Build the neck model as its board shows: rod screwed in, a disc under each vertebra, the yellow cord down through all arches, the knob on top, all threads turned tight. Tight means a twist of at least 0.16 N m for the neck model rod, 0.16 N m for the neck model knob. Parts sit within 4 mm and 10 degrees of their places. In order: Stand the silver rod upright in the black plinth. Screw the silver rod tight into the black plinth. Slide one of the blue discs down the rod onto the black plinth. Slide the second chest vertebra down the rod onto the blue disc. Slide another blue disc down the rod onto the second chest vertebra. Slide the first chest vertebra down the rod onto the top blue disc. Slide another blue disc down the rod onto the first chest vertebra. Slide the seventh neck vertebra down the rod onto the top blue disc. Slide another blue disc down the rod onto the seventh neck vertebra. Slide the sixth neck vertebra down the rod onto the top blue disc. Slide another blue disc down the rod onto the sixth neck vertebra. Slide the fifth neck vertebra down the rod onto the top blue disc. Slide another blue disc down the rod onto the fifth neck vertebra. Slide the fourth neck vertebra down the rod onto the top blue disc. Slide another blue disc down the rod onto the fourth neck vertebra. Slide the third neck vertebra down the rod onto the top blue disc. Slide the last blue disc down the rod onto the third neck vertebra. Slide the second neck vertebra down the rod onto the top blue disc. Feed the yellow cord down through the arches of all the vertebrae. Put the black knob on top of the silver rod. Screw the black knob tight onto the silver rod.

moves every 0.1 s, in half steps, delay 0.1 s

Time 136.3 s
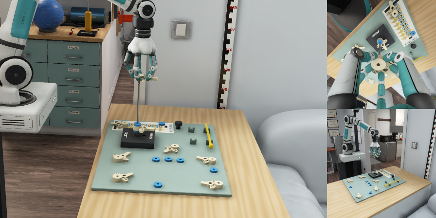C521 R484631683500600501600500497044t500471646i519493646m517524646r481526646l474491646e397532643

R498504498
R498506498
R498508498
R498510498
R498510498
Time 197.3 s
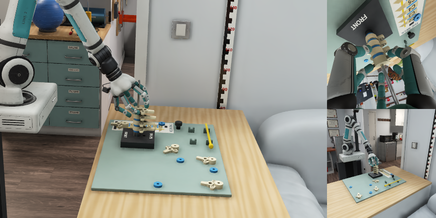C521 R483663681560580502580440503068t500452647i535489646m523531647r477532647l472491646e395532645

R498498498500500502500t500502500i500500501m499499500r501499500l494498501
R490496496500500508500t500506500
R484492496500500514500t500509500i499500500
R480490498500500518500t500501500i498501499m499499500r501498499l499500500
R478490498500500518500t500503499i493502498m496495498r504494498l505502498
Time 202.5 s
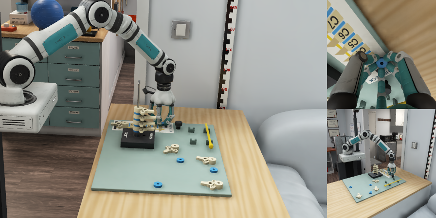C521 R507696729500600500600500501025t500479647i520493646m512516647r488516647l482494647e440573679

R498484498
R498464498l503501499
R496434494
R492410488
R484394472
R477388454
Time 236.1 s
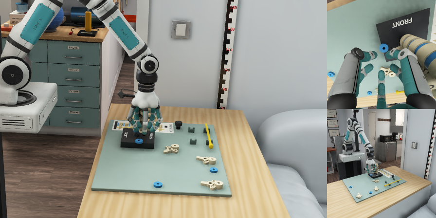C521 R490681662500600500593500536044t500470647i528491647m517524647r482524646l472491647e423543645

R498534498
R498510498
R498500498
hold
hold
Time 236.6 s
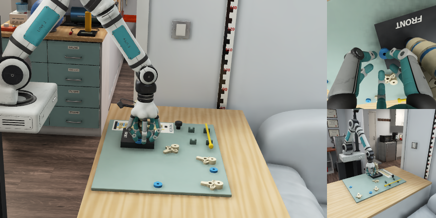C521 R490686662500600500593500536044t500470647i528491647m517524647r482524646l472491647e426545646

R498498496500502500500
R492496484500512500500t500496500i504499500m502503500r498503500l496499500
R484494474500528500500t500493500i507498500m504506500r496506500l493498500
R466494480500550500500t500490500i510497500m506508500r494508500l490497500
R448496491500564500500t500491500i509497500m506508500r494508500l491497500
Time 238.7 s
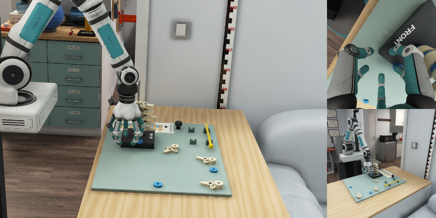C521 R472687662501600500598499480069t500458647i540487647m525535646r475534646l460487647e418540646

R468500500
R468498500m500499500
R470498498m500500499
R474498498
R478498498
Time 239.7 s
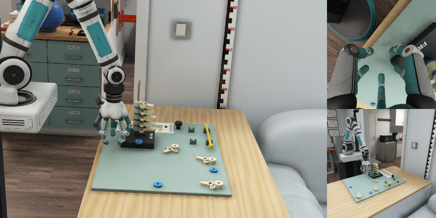C521 R461687662500600500598500480068t500458647i540487647m525534646r475534646l460487647e411537645

R498488498
R498492498
hold
hold
R512496494502494500500
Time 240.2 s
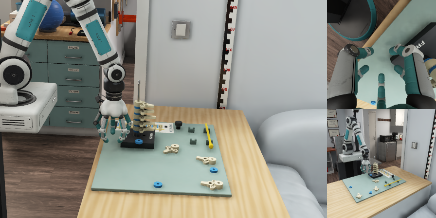C521 R461685662500600500598500480068t500458647i540487647m525534646r475534646l460487647e410536645

R526492488506486500500
R542492485508480498500
R552494485510476498500
R556498487510476498500
R558502489508478498500
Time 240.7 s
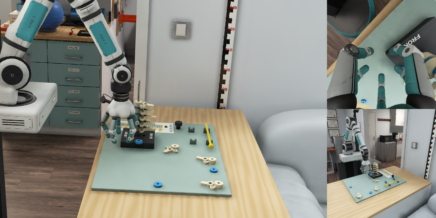C521 R471684659500600506600500496068t500458647i540487647m525534646r475534646l460487647e416538642

R548504491506482498500
R534502494504488498500
R516500496502494498500
hold
R498498498
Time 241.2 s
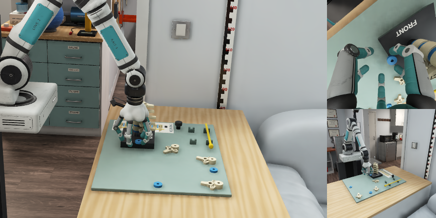C521 R481685658500599511600499508068t500458647i540487647m525534646r475534646l460487647e421541641

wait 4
R496498498
hold
hold
hold
R500500488504500506500
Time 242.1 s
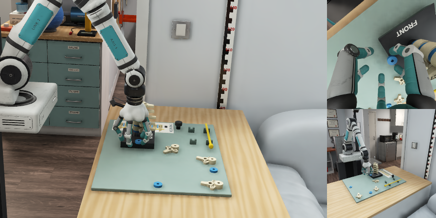C521 R480685658500599510600499508068t500458647i540487647m525534646r475534646l460487647e421541641

R502502478508500510500
R506506472510500512500
R504510474510500510500
R502516482506500506500
R498518490
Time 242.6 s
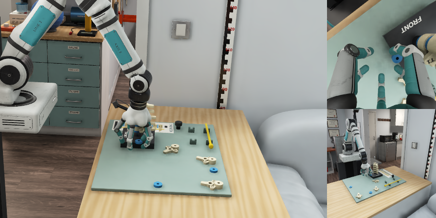C521 R481687653492598517599507508068t500458647i540487647m525534646r475534646l460487647e427544637

R498516498
R498512500
R496506502
R494502506
R490498508
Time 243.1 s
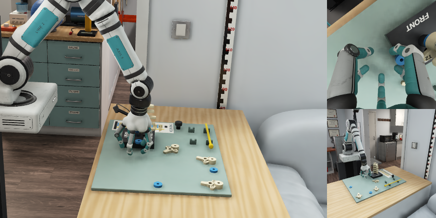C521 R481691653491598517599507508068t500458647i540487647m525534646r475534646l460487647e429545638

R490494506
R490494506
R492494506
R494494504
R498496500
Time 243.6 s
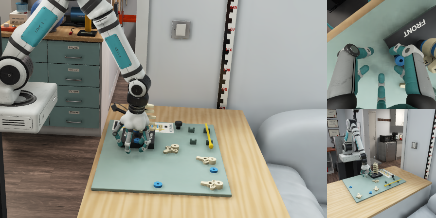C521 R479690655491598517599507508068t500458647i540487647m525534646r475534646l460487647e427544639

R506496500
R512496502
R512498510
R508500518
R504498514
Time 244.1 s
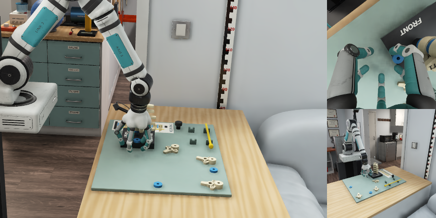C521 R481690657491598517599507508068t500458647i540487647m525534646r475534646l460487647e428545640

hold
hold
hold
R496500506
R496500512
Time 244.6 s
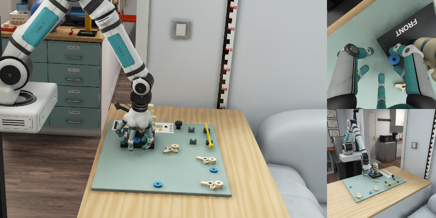C521 R482690659491598517599507508068t500458647i540487647m525534646r475534646l460487647e428545640

R492500508
R488500502
R484500498m501500501
R482500498
R480500498
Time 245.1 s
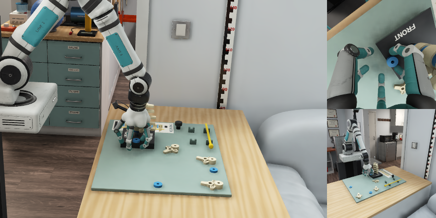C521 R479689660492598518599507508069t500458647i540487647m525536647r475534646l460487647e427544641

R478500498m500497500
R478500498m500496500
R478500498
R484500498m500495500
R488500496
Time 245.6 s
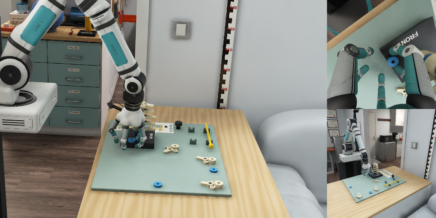C521 R475689660492598518599507508069t500458647i540487647m525535647r475534646l460487647e424543641

Rm499496499
R494500498
hold
hold
hold
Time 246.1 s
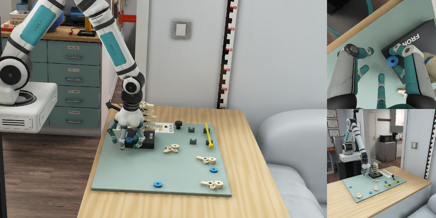C521 R474690660492598517599507508068t500458647i540487647m525533646r475534646l460487647e424543641

R496498504500510502500
R492498512502522504500m499499500
R490498512500526506500
R488496506500524504500
R484498502500518504500m500501500
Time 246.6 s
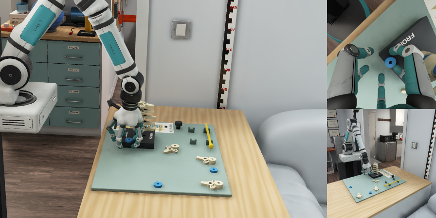C521 R473689662491598519599510493067t500458647i540487647m524532646r475534646l460487647e424542641

R482498502498514504500m500501500
R482498500498510502500m500501500
R482500498500506500500
R484500498
R486498498m500499500
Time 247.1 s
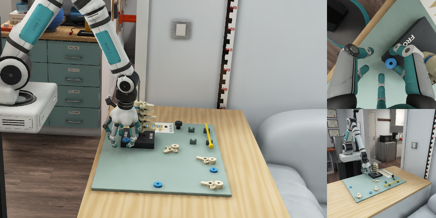C521 R468689662492598519598511483069t500458647i540487647m525535646r475534646l460487647e421541641

R488498498
hold
R496496498498502502500
R500492500496504502500
R500484502492508500500
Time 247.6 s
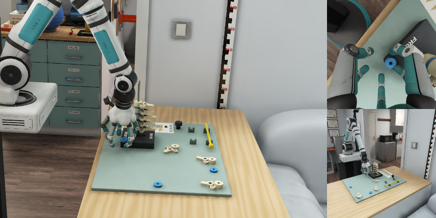C521 R467689663491598518597512481068t500458647i540487647m525534646r475534646l460487647e420540642

R498478502492510498500
R496484502494508498500
hold
hold
hold
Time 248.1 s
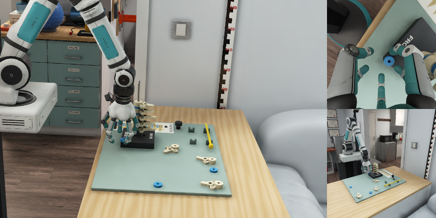C521 R467686663493599514596510475068t500458647i540487647m525534646r475534646l460487647e417539642

R502498502496512498500t500502500i498501500m499499500r501499500l502500500
R506498508490524494500t500505500i495502500m497496500r503496500l505501500
R508498512488528494500t500505500i495502500
R508498512490528494500t500505500i495502500m497496500r503496500l505502500
R508500508490522492500t500505500i495502500m497496500r503496500l505502500
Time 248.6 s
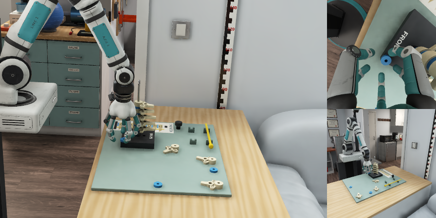C521 R469686665499600507590504457059t500463647i535489647m522530646r478530646l465488647e416538645

R506504506492514492500t500505500i495501500m497496500r503496500
R504510506496508496500t500505500i495501500m497496500r503496500l505502500
R502514504t500505500i495501500m497496500r503496500l505502500
R500512500t500505500i495502500m497496500r503496500l505502500
R498508498t500505500i495502500m497496500r503496500l505501500
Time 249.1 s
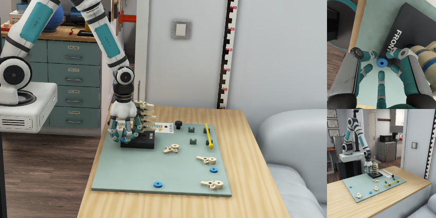C521 R470689667502600503587499450046t500470647i529490647m519525646r481525646l471491647e417540647

R498504498t500505500i495502500m497496500r503496500l505501500
Rt500505500i494502500m497496500r503496500l505501500
Rt500505500m497496500r503496500l505502500
Rt500505500i494502499m497496500r503496500l505502500
Rt500505500i493503499m497496500r503496500l505502500
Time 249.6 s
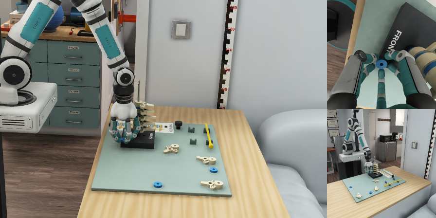C521 R471689667503600503587499451032t500477647i525492648m515520647r485520647l477492647e418540648

Rt500505500i492503499m497496500r503496500l505502500
Rt500505500m497496500r503496500l505502500
Rt500500499i492503499m499500500r501500500l501500500
Ri491503498m500500499r500500499
Rt500503499i496502498m497497498r502497498l504501498
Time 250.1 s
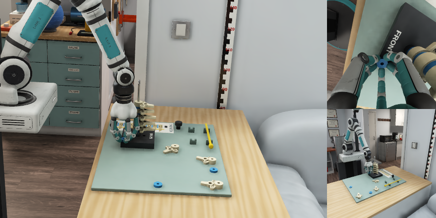C521 R471689667503600504587499451026t500481647i520493649m513518647r488517647l481494648e418540647

Ri496502497
hold
R498502496498500500500
Rr502497499
Rl503501499
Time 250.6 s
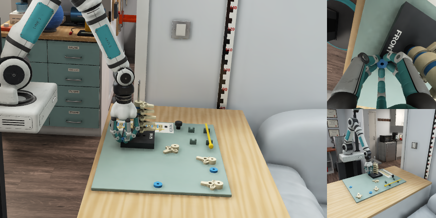C521 R471689667503600503587499450024t500482647i520493647m513517647r488517647l482494647e418540648

R496498498
R496486496
R496470496
R492440494500498500500
R490414492
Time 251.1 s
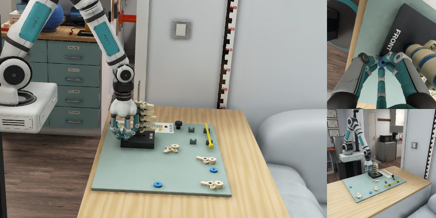C521 R470683666503600503587499451019t500484647i517494646m511515646r489515646l484495647e412537645

R498396498500492500500
R506392508498488500500t500501500i500500501m500500501r500500501
R506428508498490502500t500505500i497501501m498497501r502497501l504501500
R502474502500496502500
Rt500505500i495502500m497496500r503496500l504501500
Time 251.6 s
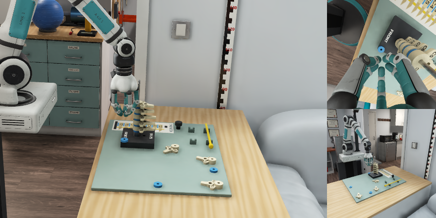C521 R470662668502600502590499457013t500488647i515495647m509513647r491513647l487495647e397532641

Rt500505500i495502500m497495500r504495500l505502500
Rt500505500i495502500m497495500r504495500l505502500
R498498498t500506500i494502500m497495500r504495500l505502500
R498502496t500497499i499500499m500500499r500500499l500499499
R498510490502504498500t500491499i503498498m502503498r497503498l496498498
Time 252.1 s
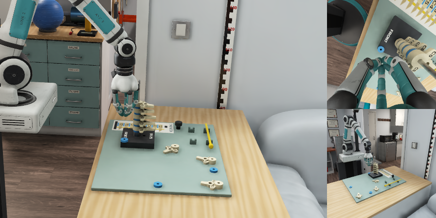C521 R470663667502600502590499457005t500491648i512497649m507510648r493510649l489497648e398532641

R498524486502508498500t500490498i507497498m504506498r495506498l493497498
R498544490502510498500t500488500i510497499m506509499r494509499l490497499
R496558496502508498500t500489500i511496500m507510500r493510500l489496500
R498560498i509497500l491497500
R500556500500502500500
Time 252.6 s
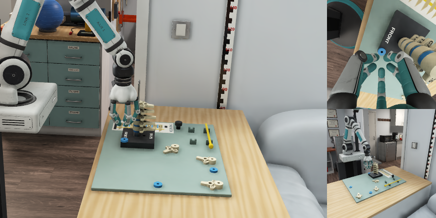C521 R470673666504600504587499451030t500476647i522493646m513518646r487518646l479493646e403533642

R502550500
R502540502r499501500
R500528500
R500520500
R498518498
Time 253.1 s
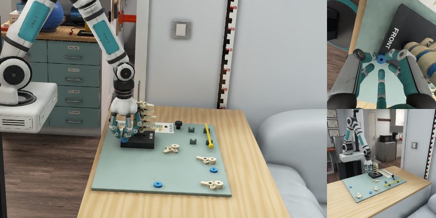C521 R471685666503600503587499451037t500473647i526492646m515521646r484522647l475492646e415538646

R498516498
R498514498
R498510498
R498506500
hold
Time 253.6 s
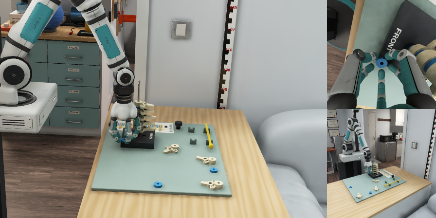C521 R471689666503600503587499451037t500473647i526492646m515521646r484522647l474492646e418540647

R498500498
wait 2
R498500498t500501500
Rt500505500i497501500m498497500r502497500l503501500
R498500498i496501500r503496500
R498500498t500506500m498496500l504501500
Rt500506500i496502500m497496500r503496500l504501500
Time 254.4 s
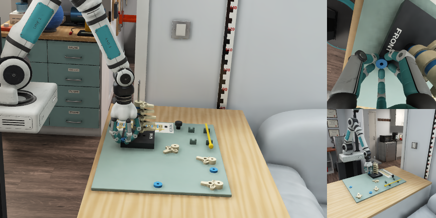C521 R471689666504600503587498451030t500478647i523492646m515520647r486519647l477492646e418540647

Rt500505500i496502500m497496500r503496500l504501500
Rt500506500i496502500m497495500r503496500l504501500
Rt500500499i495501500m496495499r500500499l504502500
Rt500500499i500499500m496494499l504502500
Rm495493499l499500500
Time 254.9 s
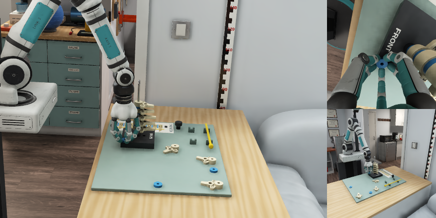C521 R471689666504600504587498451027t500481648i519494647m514519648r488518647l481494647e418540647

Rt500502499i498501499m498497498r500499499l501500499
R494502498t500503499i496501499m497496498r501498500l502501499
R494500498l503501499
R494498498i497501499r502498499
R496494498m498497498
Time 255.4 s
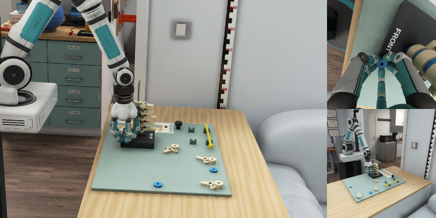C521 R471689666504600503587498451025t500482647i519494647m513518648r488517647l481494647e418540647

R498490498
Rr501498499
hold
hold
R498488498
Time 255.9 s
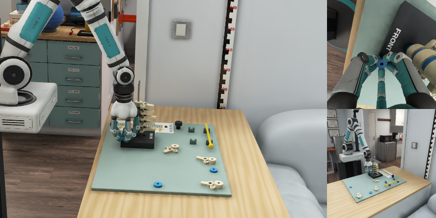C521 R471688666503600503587499451025t500482647i519494647m513517647r488517646l481494647e417539647

R496474496
R492454492
R490436492
R496416496500494500500
R502402504500490500500
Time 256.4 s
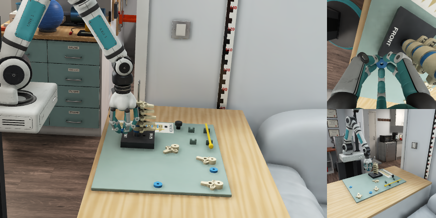C521 R470674666504600504588499452025t500482647i519494647m513517647r488517646l481494647e405534643

R508396510498488500500
R512396514498486502500
R512396516498484502500
R512396516498484502500
R514398518498482502500
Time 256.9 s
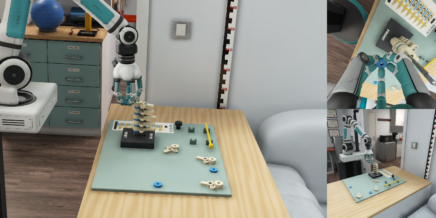C521 R473646670503600502593498464025t500482647i519494647m512517647r487517646l481494647e390530638

R518400522498480502500
R524408530498472502500
R529422536498466502500
R531464540498464502500
R527506538498466502500
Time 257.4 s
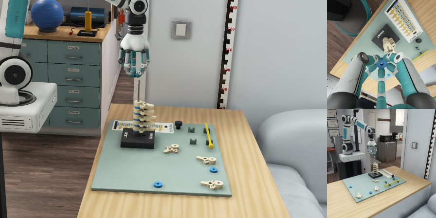C521 R480625679501600501600499491025t500482647i519494647m512517647r487517646l481494647e391530639

R518526522498478502500
R506524506
R500514498502498500500
hold
hold
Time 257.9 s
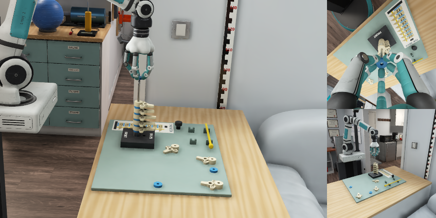C521 R482630682500600500600500501025t500482647i519494647m512517647r487517646l481494647e396531642

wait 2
R496500498
R496504498
R498506498
R498508498
R498510498
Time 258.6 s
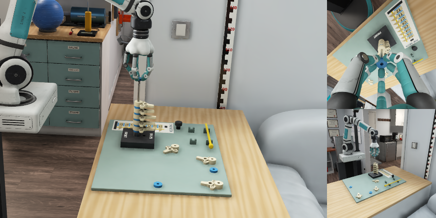C521 R482632682500600500600500501025t500482647i519494647m512517647r487517646l481494647e396532642

R498510498
R498510498
R498510498
R498510498
R498506498
